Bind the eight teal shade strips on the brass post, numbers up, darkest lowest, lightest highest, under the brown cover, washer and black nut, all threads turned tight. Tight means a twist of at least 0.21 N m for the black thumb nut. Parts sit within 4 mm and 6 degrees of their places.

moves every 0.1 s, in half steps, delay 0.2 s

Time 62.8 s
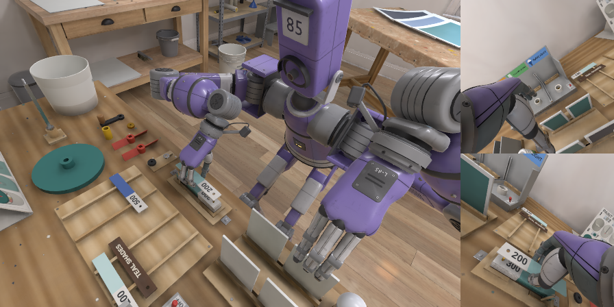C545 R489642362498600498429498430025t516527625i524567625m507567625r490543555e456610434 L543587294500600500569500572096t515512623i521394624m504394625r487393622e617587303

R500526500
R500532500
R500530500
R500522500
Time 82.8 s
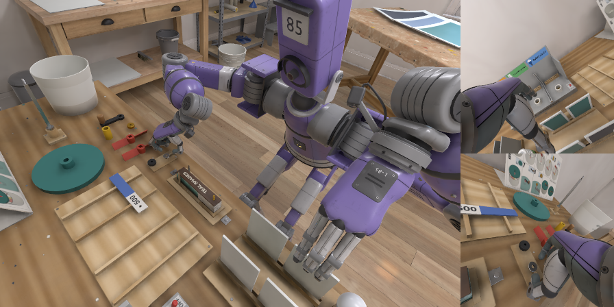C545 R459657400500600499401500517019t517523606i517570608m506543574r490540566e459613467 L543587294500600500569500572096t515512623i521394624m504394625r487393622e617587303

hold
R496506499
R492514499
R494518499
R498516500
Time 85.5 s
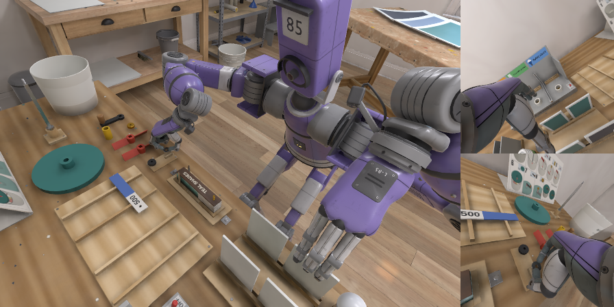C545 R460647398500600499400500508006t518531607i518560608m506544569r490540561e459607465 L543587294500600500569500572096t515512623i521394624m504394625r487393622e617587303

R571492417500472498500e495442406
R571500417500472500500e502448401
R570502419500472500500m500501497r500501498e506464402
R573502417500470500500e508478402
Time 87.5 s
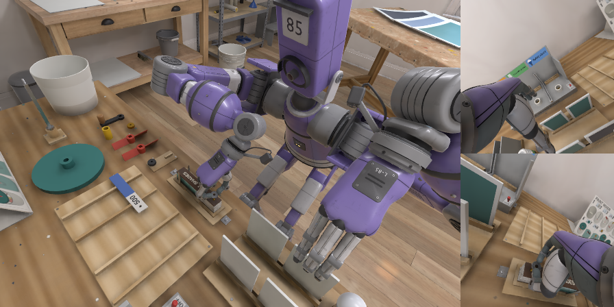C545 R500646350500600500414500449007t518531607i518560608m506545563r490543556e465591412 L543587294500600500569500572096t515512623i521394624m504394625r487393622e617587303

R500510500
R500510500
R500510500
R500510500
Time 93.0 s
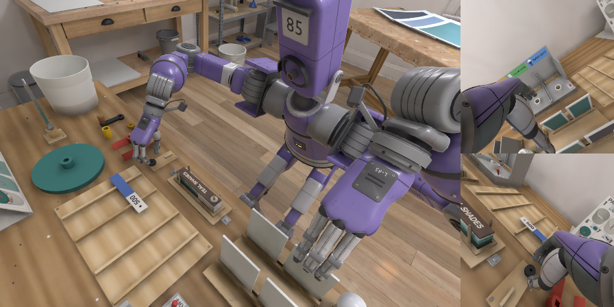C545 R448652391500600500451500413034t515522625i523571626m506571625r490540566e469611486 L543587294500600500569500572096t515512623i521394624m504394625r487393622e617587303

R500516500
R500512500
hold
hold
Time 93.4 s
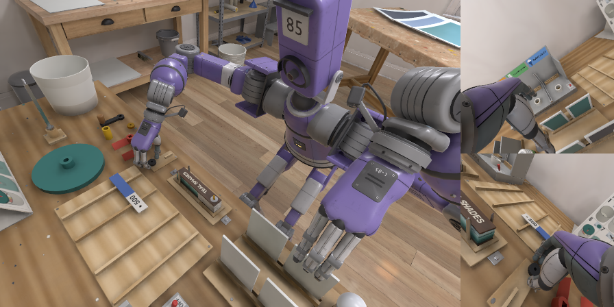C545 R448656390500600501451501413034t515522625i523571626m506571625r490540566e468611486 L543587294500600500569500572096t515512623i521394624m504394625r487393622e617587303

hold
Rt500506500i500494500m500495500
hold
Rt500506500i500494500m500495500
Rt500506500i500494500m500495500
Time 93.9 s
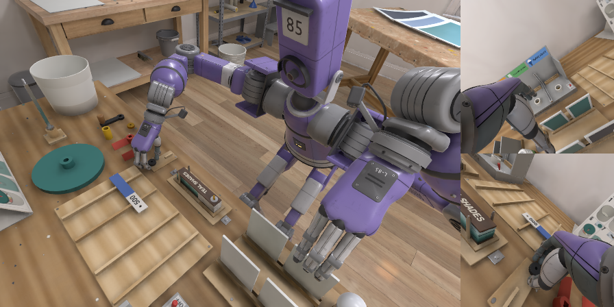C545 R448657390500600500451501413029t515525625i523568626m506569625r490540566e468612486 L543587294500600500569500572096t515512623i521394624m504394625r487393622e617587303

Rt500501500i500498500m500495500
Rt500504499i500497499m500498499
Rt501511497i500495498m500497498r500500498
Rt502518494i499492497m499495497r500500497
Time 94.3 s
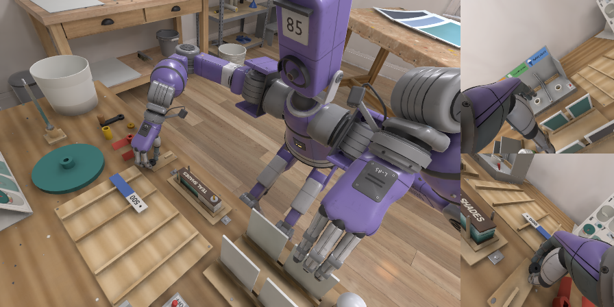C545 R448657390500600500451500413023t515527625i524564626m507565626r490540566e468612486 L543587294500600500569500572096t515512623i521394624m504394625r487393622e617587303

R500490500t502517495
R500470500500498500500i498491497m500492497r500500497
R505446497500494500500r500500497
R512422492500490500500t502516495
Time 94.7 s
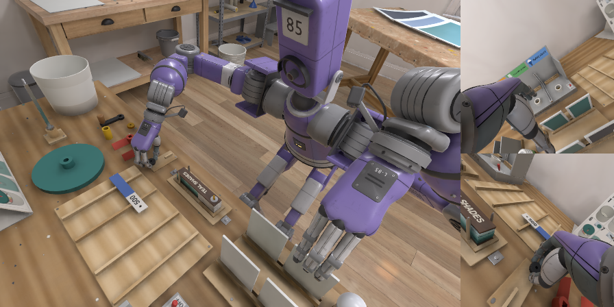C545 R448655390500600500451500413020t515530624i524564625m506565625r490540563e468611486 L543587294500600500569500572096t515512623i521394624m504394625r487393622e617587303

R533424475500486500500r500500497
R561446453500482500500m499492497e480474460
R579474438500482500500t502518495i499490497r500501497e474472447
R589490432500482500500e472474437
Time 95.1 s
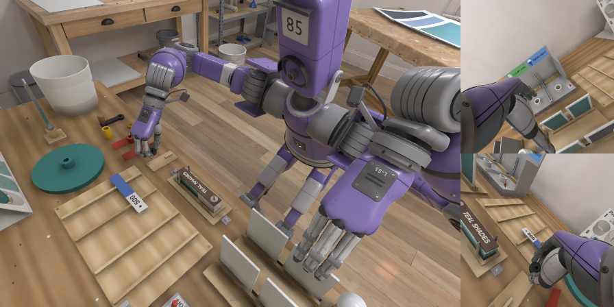C545 R453640386500600500458500409020t515529624i524564625m507565625r490540560e467609483 L543586294500600500569500572096t515512623i521394624m504394625r487393622e617587303

R591498430500482500500r500501498e473474431
R589498432500482500500
R588498434500482500500
R590498432498482498500r500501499
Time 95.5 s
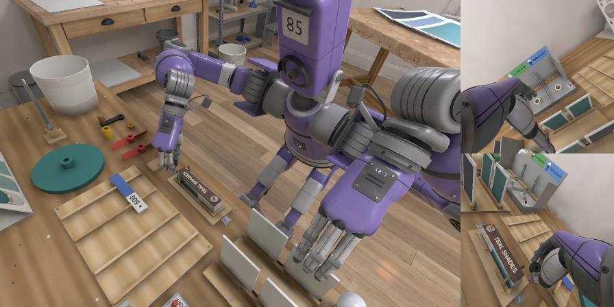C545 R472638371499600500471500404020t515530624i524564625m506565625r490541557e461602469 L543587294500600500569500572096t515512623i521394624m504394625r487393622e617587303

R588500434498482498500
R582504437498484500500e499476407
R570508447500486500500
R551508462500488500500
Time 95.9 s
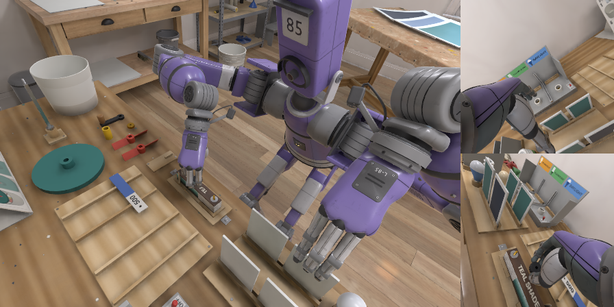C545 R494638355500600500486500401020t515530624i524564625m506565625r490542556e458596444 L543587294500600500569500572096t515512623i521394624m504394625r487393622e617587303

R528508478498492500500
hold
hold
hold
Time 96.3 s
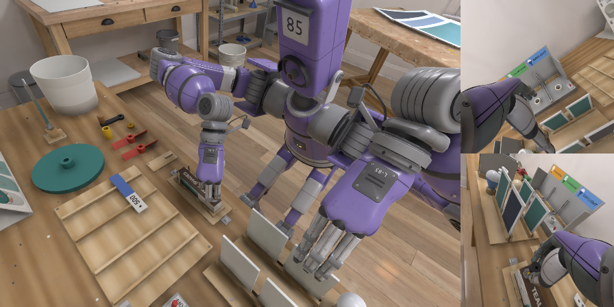C545 R501640350499600500492500400020t515530624i524564625m506565625r490542556e458595435 L543587294500600500569500572096t515512623i521394624m504394625r487393622e617587303

R500500500
hold
R500504500
R500508500
R500508500
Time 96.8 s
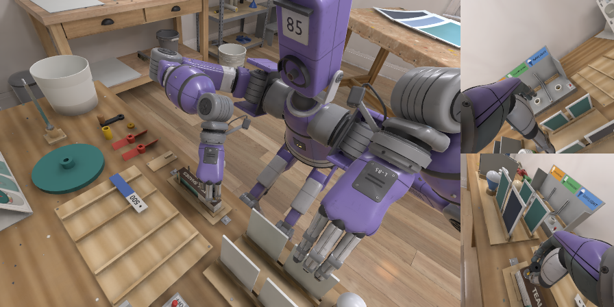C545 R501640350500600500492500400020t515530624i524564625m506565625r490542556e458595435 L543587294500600500569500572096t515512623i521394624m504394625r487393622e617587303

R500508500
R500508500
R500510500
R500500500
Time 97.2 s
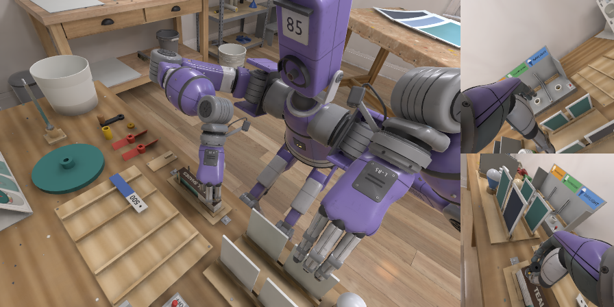C545 R501642350500600500492500400020t515530624i524564625m506565625r490542556e458596435 L543587294500600500569500572096t515512623i521394624m504394625r487393622e617587303

hold
hold
hold
hold
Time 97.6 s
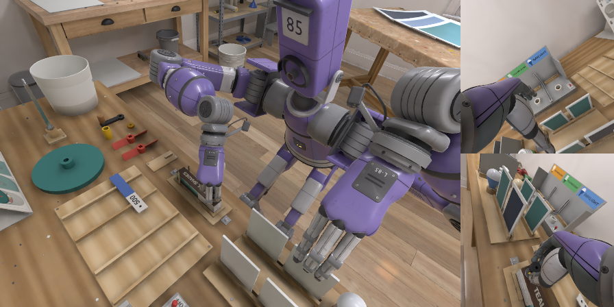C545 R501642349500600500492500400020t515530624i524564625m506565625r490542556e458596435 L543587294500600500569500572096t515512623i521394624m504394625r487393622e617587303

hold
Ri498489497r500501500
R500502502
R498504502500500498500
R498506502
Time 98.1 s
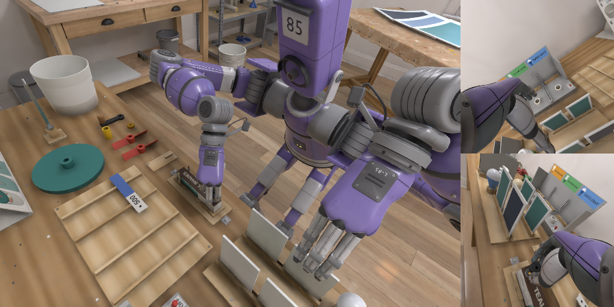C545 R501642350500600500492500400020t515530624i524564625m506565625r490543556e458596435 L543587294500600500569500572096t515512623i521394624m504394625r487393622e617587303

R500506500
R500506500
R500506500
R500504500
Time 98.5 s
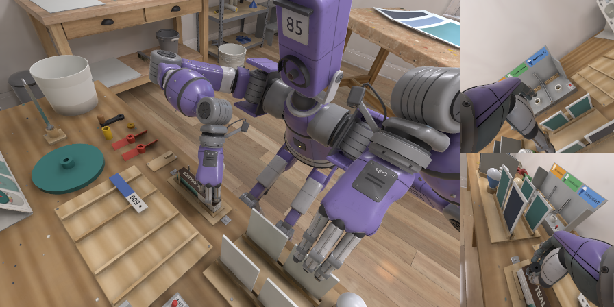C545 R501643350500600500492500400020t515530624i524564625m506565625r490543556e458597435 L543587294500600500569500572096t515512623i521394624m504394625r487393622e617587303

R500504500
R500504500
R500506500
hold
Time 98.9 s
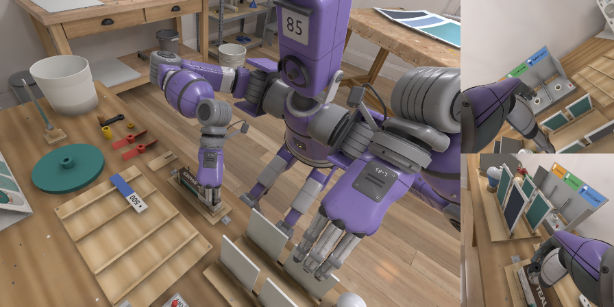C545 R501644350500600500492500400020t515530624i524564626m506565625r490543556e458598435 L543587294500600500569500572096t515512623i521394624m504394625r487393622e617587303

hold
R500500500502504500500
R500500498500516500500t503518495
R500500498500532500500
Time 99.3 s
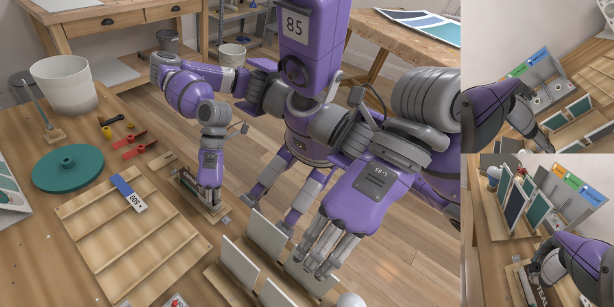C545 R501644350500600500492500400019t515530624i524564626m506565625r490543556e457598435 L543587294500600500569500572096t515512623i521394624m504394625r487393622e617587303

R500500500500556500500
R500502500502576500500
R500502500502592500500e530462418
R500502500500604502500t504517495m501493498
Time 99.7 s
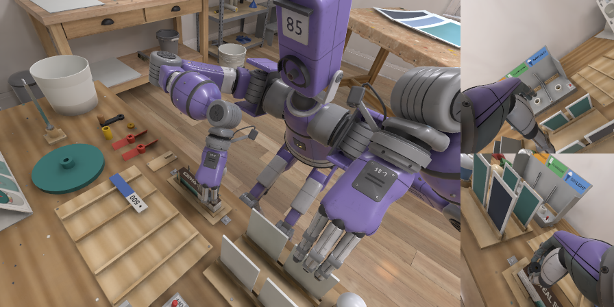C545 R501644350501600500461501408019t515529625i524563625m506565625r490543556e459596431 L543587294500600500569500572096t515512623i521394624m504394625r487393622e617587303

R500502500500608502500e549464403
R500502500502608500500e557454414
R500502500502608500500e565446426
R500502500502608500500e560466435
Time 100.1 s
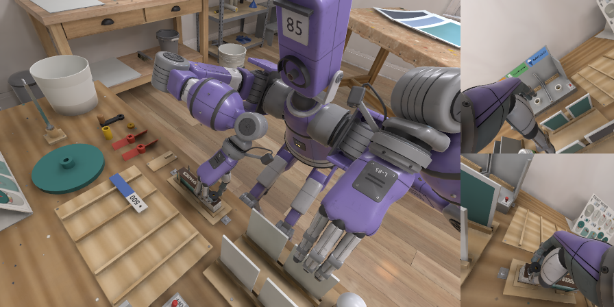C545 R501644350501600500408501462020t515529625i524563625m507565625r490543556e467588412 L543587294500600500569500572096t515512623i521394624m504394625r487393622e617587303

R500502500502608500500e554478444
R500502500500606502500e544486457
R500502500500608502500
R500502500500608500500
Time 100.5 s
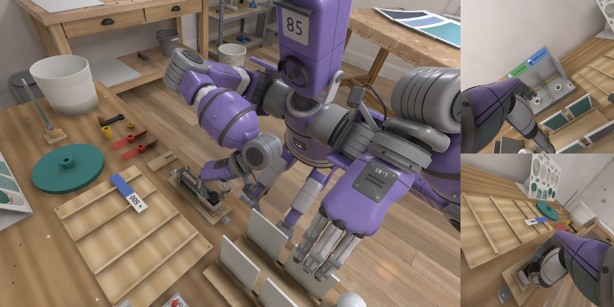C545 R501644350500600500414500550020t516529625i524563625m507564625r490543556e482579395 L543587294500600500569500572096t515512623i521394624m504394625r487393622e617587303

R500502500500608500500e507518481
R500502500500606500500
R500502500500608500500
R500502500500608500500e479512517
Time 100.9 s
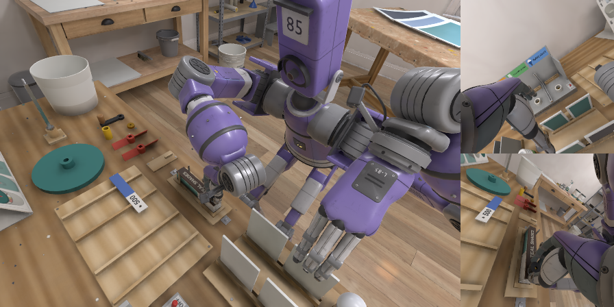C545 R501644350500600500468500595020t516529625i524563626m507565625r490543556e484582391 L543587294500600500569500572096t515512623i521394624m504394625r487393622e617587303

R500502500500608500500
R500502500500606500500
R500502500500608500500
R500502500498610500500
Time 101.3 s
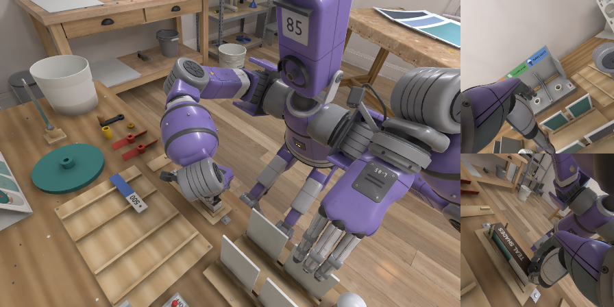C545 R501644350500600501547500588020t516529625i524563626m507564625r490543556e480585394 L543587294500600500569500572096t515512623i521394624m504394625r487393622e617587303

R500502500498610500500
R500502502500608500500e457492586
R500502502500608500500e456506594
R500502500500608500500e460516595
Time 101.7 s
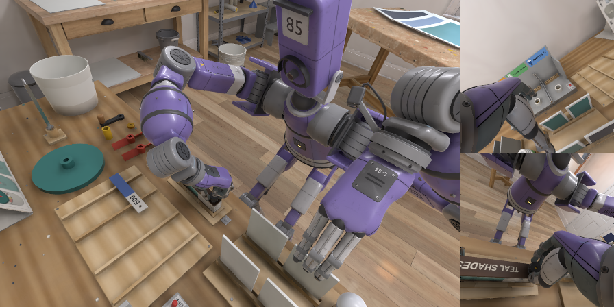C545 R501645350500600500597500525020t516529625i524563626m507564625r490543556e470584408 L543587294500600500570500572096t515512623i521394624m504394625r487393622e617587303

R500502500500608500500e468516592
R500502500498606500500e484498581
R500502500498596500500e499476565
R500500500498580500500
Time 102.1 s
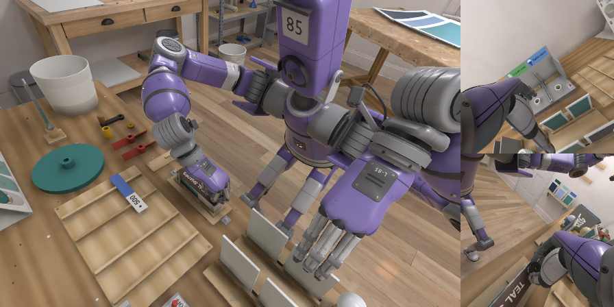C545 R501645350500600501585501447020t516529625i524563626m507564625r490543556e462586428 L543586294500600500570500572096t515512623i521394624m504394625r487393622e617587303

R500500500498546500500
R502502500500518500500
hold
hold
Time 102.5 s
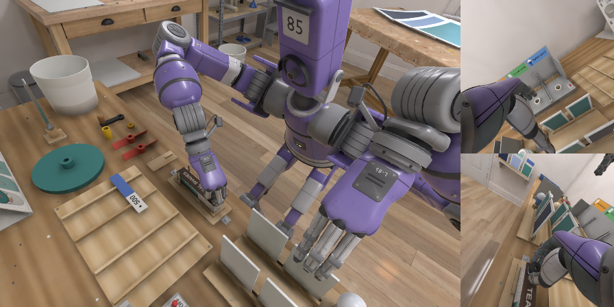C545 R501645350500600500551500414020t516529625i524563625m507564625r490543556e464578438 L543587294500600500569500572096t515512623i521394624m504394625r487393622e617587303

R500498500500496500500t503513497i498492498m499495499
R500498500500488500500t501504499i499497499m500498499
R500498498500470500500t500499500i500501500m500501500
R500498498500450500500t500499500i500501500
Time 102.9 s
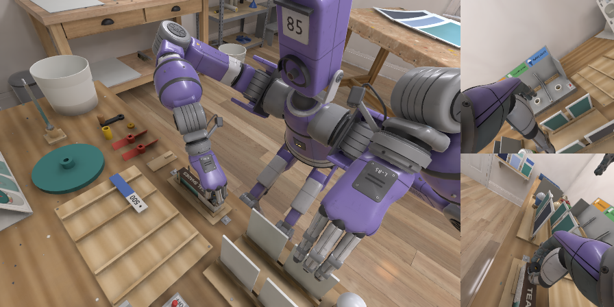C545 R501644350500600500553500415021t516529625i524564626m507565626r490543556e464579437 L543587294500600500569500572096t515512623i521394624m504394625r487393622e617587303

R498498500500426500500t499499500i500502500m500502500
R498500500500404500500t499498500i500502500m500503500
R500500500500396500500t499495500i500505500m500506500r500499501
R500500500500394500500i500505500m500505500r500499505
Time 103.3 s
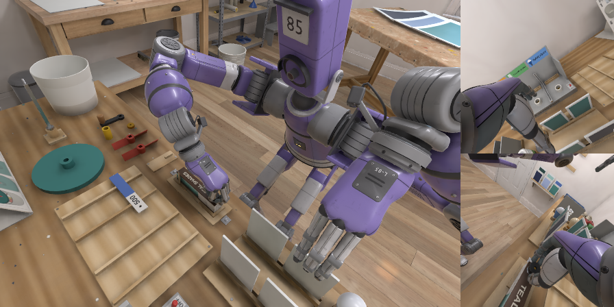C545 R501644350500600500584500446025t516527625i524566626m507566625r490543556e461587433 L543586294500600500569500572096t515512623i521394624m504394625r487393622e617587303

R500500500500392500500t500497500m500502500r500497507
R500502498500394500500i499501500m499500500r500498507
R502502498502392502500r500499505
R500500500502396502500r500500503e548496421
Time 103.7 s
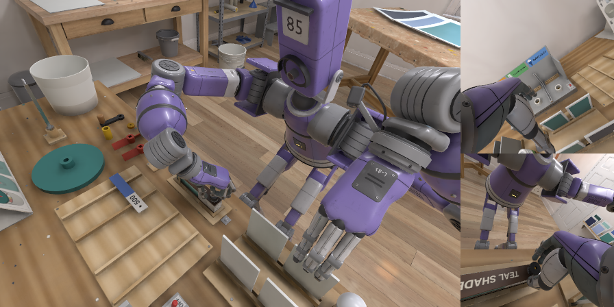C545 R501644350501600500597499523034t515522625i524571626m507571625r490541562e463595414 L543587294500600500569500572096t515512623i521394624m504394625r487393622e617587303

R500500500500396502500e549478437
R500500500498392502500e554456446
R500500500500394502500e553446460
R500498500500394502500e549444472
